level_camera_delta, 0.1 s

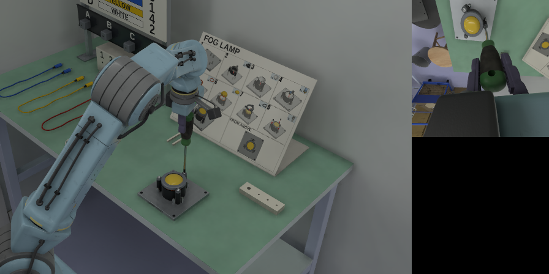R -19 783 1076, -1 100 1, 40 -1 92, 31. Base. Camera 1807, 3 60 80, 100 -5 0

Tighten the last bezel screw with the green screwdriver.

R494502504500551500491 B500500500
